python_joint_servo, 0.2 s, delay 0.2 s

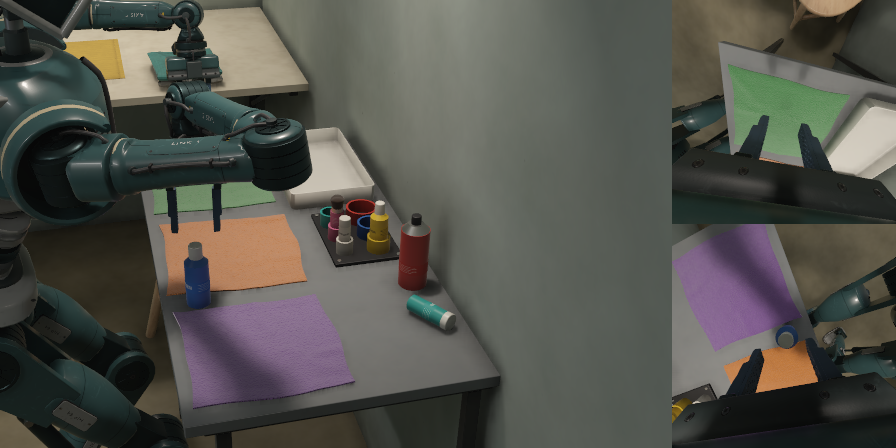R joints 101 36 -96 138 -76 97 30, 252 -152 152, -8 -25 -97, -95 33 0, 59. L joints 83 76 -84 100 -77 87 -77, 415 371 121, -5 -25 -97, 98 -17 -1, 42. Torso joints 317. Base. Camera -116 -1473 947, 37 78 -50, 91 -42 2
right.servo_j([1.771, 0.637, -1.672, 2.412, -1.321, 1.695, 0.523])
right.gripper.move(0.059)
left.servo_j([1.448, 1.326, -1.458, 1.741, -1.348, 1.519, -1.337])
left.gripper.move(0.042)
torso.move(0.317)
base.move(0.000, 0.000, 0.000)

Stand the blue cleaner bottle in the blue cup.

right.servo_j([1.767, 0.639, -1.684, 2.426, -1.324, 1.679, 0.550])
